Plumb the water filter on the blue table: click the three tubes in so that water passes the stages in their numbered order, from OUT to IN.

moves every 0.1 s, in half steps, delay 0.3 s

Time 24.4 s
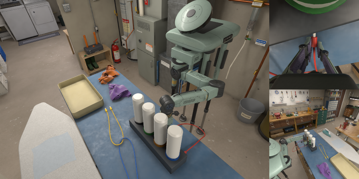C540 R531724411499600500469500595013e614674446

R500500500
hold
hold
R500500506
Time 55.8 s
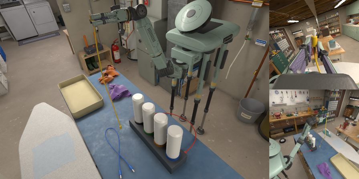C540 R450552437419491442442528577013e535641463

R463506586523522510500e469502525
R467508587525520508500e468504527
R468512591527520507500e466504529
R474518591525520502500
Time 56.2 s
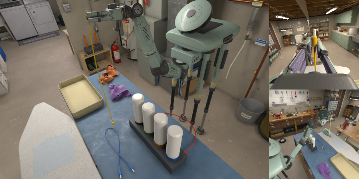C540 R442553456412491453452509587013e527642468

R484528587524520496500
R496544580521520486500
R508560564514516476500
R525572541506512467500
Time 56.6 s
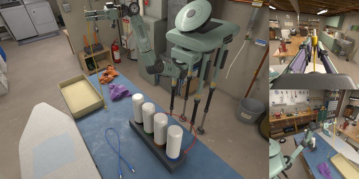C540 R435556475406495465466490593013e520642474

R536580518499510463500
R544584501496508462500
R545584490495506464500e514510474
R544584488495504466500e515516471
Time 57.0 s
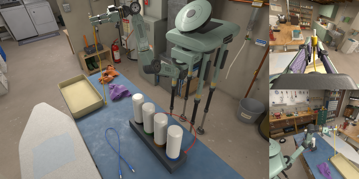C540 R437568489404513477475484595013e516644477

R546584488500502467500e522516465
R548586487503500470500e538512455
R548584487506498474500e556508446
R551586489508496475500e568508443
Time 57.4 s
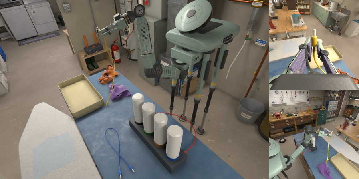C540 R447587489409536480477493597013e519648471

R551586489512494476500e573506448
R551584489513492478500e579504453
R550584487513488480500e587502454
R553582482516486481500e593498461
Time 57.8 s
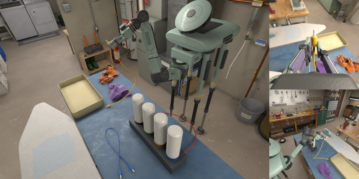C540 R457606487418553481474494596013e530651459

R555580479516484481500e601494467
R557578473516480481500e610486477
R558572468514478484500e597494483
R558566462512478484500e586502488
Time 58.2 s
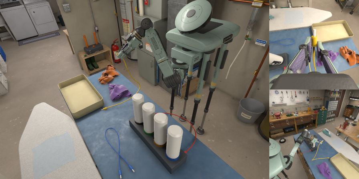C540 R468624484428566480464489593013e548652449

R557562456512476484500e581502493
R557556450511474485500e569510494
R558552444509474485500e574508499
R558552439509474485500e578504504
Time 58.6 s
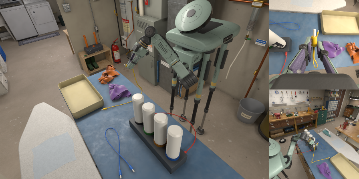C540 R481641477440576476448485584013e570652445

R558548439507476486500e565510504
R557550435507478486500e567508509
R555550434506480484500e568502515
R554548436506484484500e556510510
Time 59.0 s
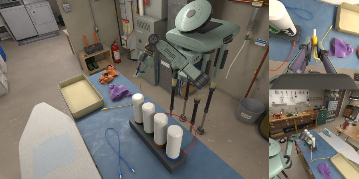C540 R494653465453584472431486571013e586653445

R554550436504488484500e545520505
R551556435506492482500e551508513
R548558438508496481500e545506515
R546560440508500481500e535518507
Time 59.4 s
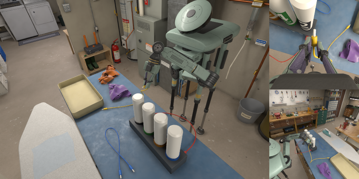C540 R506664451467590470420491560013e600656447

R544564441508504481500e534510512
R543568443510508483500e532512510
R540568446511512485500e520528499
R538570447511514485500e519522501
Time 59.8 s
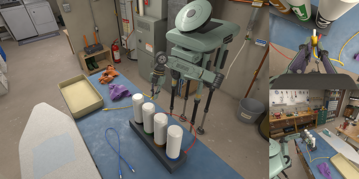C540 R517677438480595474418498557013e610659449

R538572447511516485500e518510506
R538572449511518487500e515520500
R534570450512520489500e508536492
R532570450510520491500e504536491
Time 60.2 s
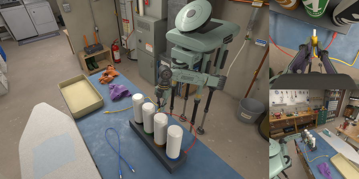C540 R526692425490598484423503564013e615663450

R529564453509518494500e506512500
R527554460507514496500e504504501
R522546465505512497500e501512498
R517540471503510497500
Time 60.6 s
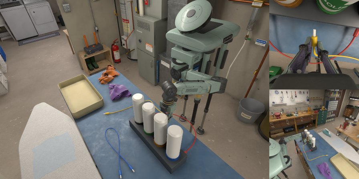C540 R534708414497600494434503575013e617670449

R511528479501508498500
R509516485
R506510490500502500500
R503506495
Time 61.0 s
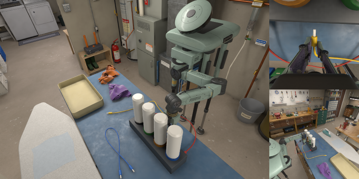C540 R539719406500600499441500581013e618672449

hold
hold
hold
hold
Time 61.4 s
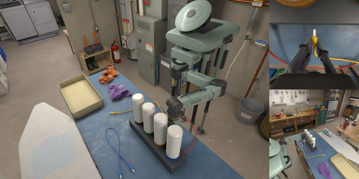C540 R540722403500600500443500582013e618674448

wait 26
R493500496
R488498493502498499500
R488500493
R490500492
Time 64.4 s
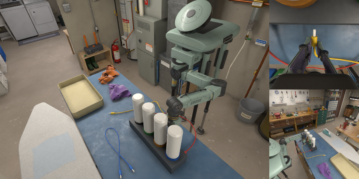C540 R540722403500600500443500582013e618674448

R490500492
R490500492
R490500492
R487498491
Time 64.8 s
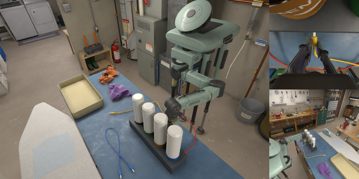C540 R537722402500600501442500582013e615674447

R485498491
R485500489
R487500491
R485500489
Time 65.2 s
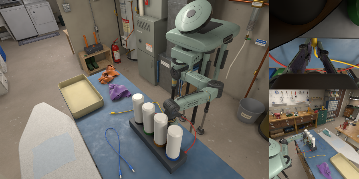C540 R535722400501600501442500582013e612675445

hold
hold
R497500497
R500500500
